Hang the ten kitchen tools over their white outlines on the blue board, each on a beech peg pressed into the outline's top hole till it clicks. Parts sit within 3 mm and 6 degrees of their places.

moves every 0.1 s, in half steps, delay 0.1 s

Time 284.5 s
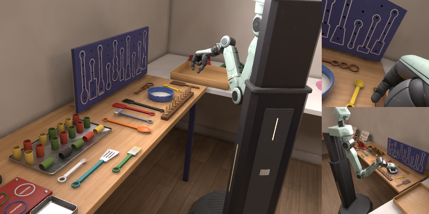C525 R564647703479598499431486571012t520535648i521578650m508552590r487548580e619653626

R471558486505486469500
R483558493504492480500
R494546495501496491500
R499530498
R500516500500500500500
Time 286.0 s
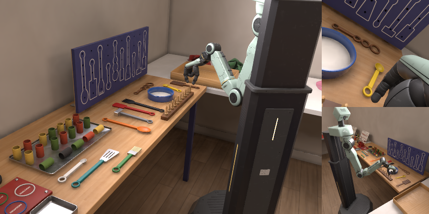C525 R558665700500600500423500564012t520535648i521578650m508552590r487548580e618654621

R500542500
R500542500
R500534500
R500524500
R500516500
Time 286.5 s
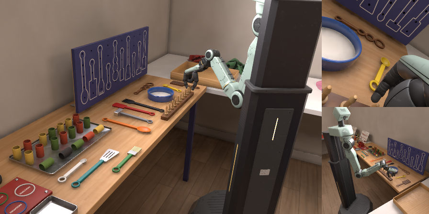C525 R558675700500600500423500564012t520535648i521578650m508552590r487548580e620655617

hold
hold
hold
R501500497
Rt500502500
Rt500505500i500497500
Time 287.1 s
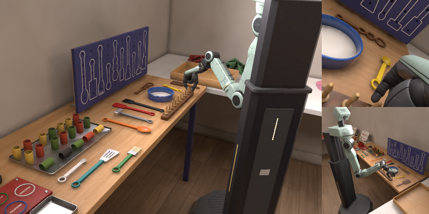C525 R558676700500600500423500564012t520535649i521578650m508552590r487548580e620656616

hold
Rt500504500i500496500
Rt500504500i500496500
Ri500496500
Rt500504500i501496500
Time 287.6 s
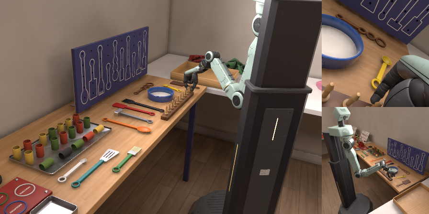C525 R558676700500600500423500564003t520541649i521573650m508552590r487548580e620656616

Rt500504500i501496500
Ri500496500
Ri500496500
Rt500504499i500497499m500500499r500500499
Rt501510497i502492497m500500496r500500497
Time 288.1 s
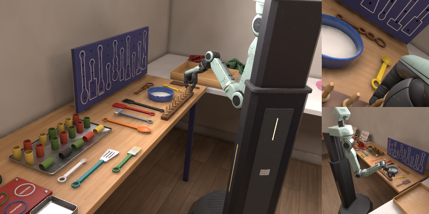C525 R558676700500600500423500564000t520544649i521569650m508552589r487548580e620656616

Rt501514495i502488495r500500496
Rm500500496
R500498500t502513496i502487496m500500496r500500497
R500486500t502513496m500500496r500500497
R500472500m500500496r500500497
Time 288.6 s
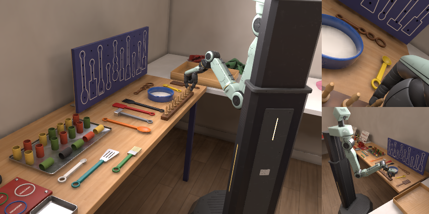C525 R558675700500600500423500564000t519546648i522568650m508553583r487549575e620655616

R499462504501502504500m500500496r500501497
R495456512504506507500m500500496r500501497
R482448529507512517500
R466442544510516526500m500501497r500501497
R450438555515520535500
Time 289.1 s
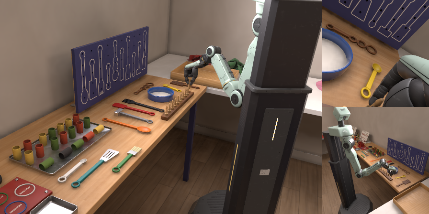C525 R555663705491599505428490569000t519546648i522568650m508553578r487550570e618654621

R440438563518524543500
R435436568517526547500r500502499
R434434569517526549500
R434436569518524551500
R434436571519522553500
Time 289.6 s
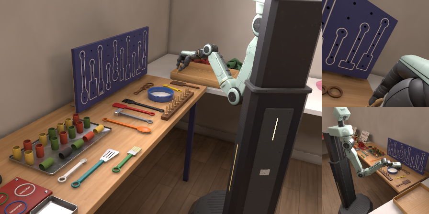C525 R537645724456586525456455578000t519546648i522568650m508554576r487552568e615653624

R434438571517520553500
R436438570517518553500
R438438570517514555500
R440440569517510555500
R441442567517506553500
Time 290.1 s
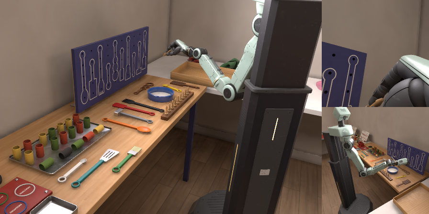C525 R518626745426551544497432573000t519546648i522568650m508554576r487552568e607649633

R444444564516504550500
R456456554513502540500
R466468540510498531500
R475474535508498525500
R475474535508498525500
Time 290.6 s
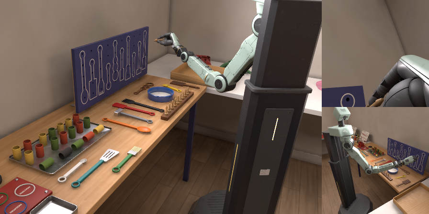C525 R505612759414515549525428565000t519546648i522568650m508554576r487552568e597641646

R468474537508496525500
R465480536507496521500
R467490527504496513500
R472496517502498506500
R478496511
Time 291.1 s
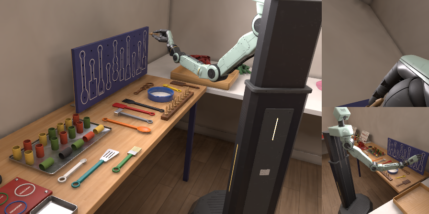C525 R496606768411496546535430562000t519546648i522568650m508554576r487552568e587630657

R485498507500500500500
hold
Rt503513495
hold
hold
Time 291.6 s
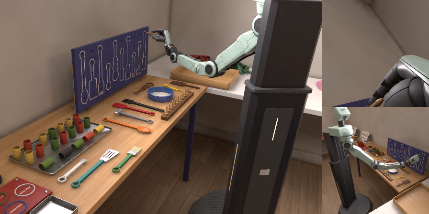C525 R494606769411496546535430562000t520546648i522568650m508554576r487552568e586628658

R494502500501498502500
R487504500
R486502502
R489500505
R494498506
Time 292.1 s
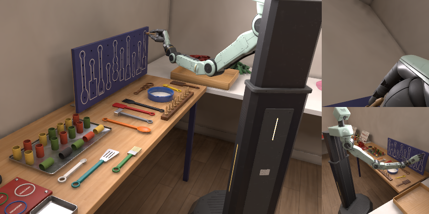C525 R491606770411495545535430562000t520546648i522568650m508554576r487552568e584625660

R496500508
R495500506
R495498506
R492498502
R490500503
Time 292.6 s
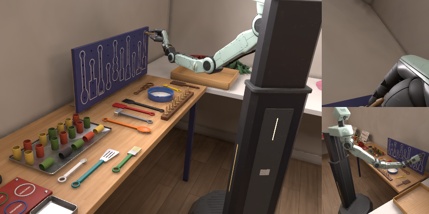C525 R490606771411495545535430562000t520546648i522568650m508554576r487552568e582622662

hold
hold
hold
R489502504
R481502506
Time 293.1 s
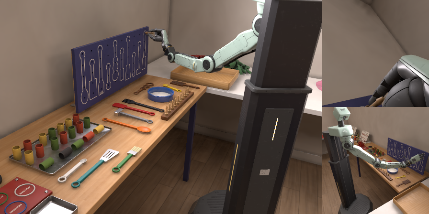C525 R490606771411495545536430562000t520546648i522568650m508554576r487552568e581621662

R474502510
R473502513
R472498511t501512496
R468498512
hold
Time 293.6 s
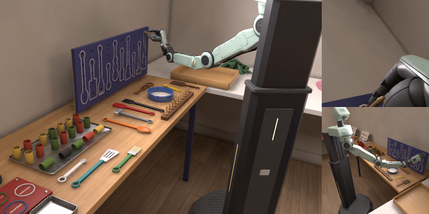C525 R487606772411495545535430562000t520546647i522568650m508554576r487552568e578615666

R482500508
R489498505
R496498501
R502498499
R504498499
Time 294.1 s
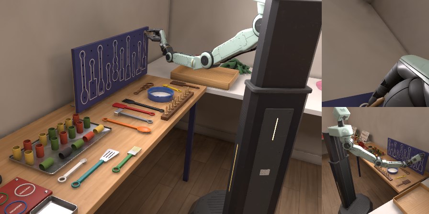C525 R487606772411495545535430562000t519545647i522568650m508554576r487552568e580618664

hold
R502498499
R504498501
hold
Rt501510497i501491496
R502498499t500504499i500497499
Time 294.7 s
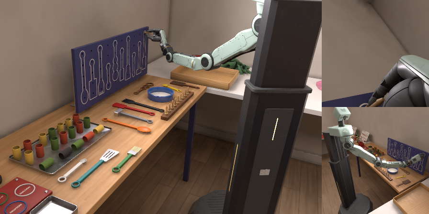C525 R487606772411495545535430562000t519545648i522567650m508554576r487552568e580619664

Rt500500499i500501500
Rt500499500
R502500499i500501500
Rt501500500i500501500
Rt501498500i500503500
Rt501493500i499508500m500499503r500498503
Rt500491500i498508500m500500505r500497507
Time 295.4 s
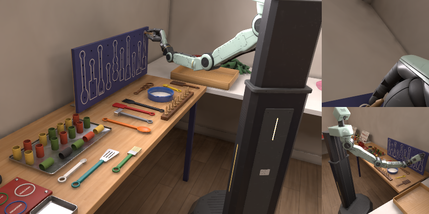C525 R487606772411495545535430562002t519541648i522570650m508554576r487552568e580619664

Rt500494500m500497507r500497508
Ri499503500m500499508r500499507
Rm500501505r500499505
Rm500502504r500500503
R508500498m500500503r500500502
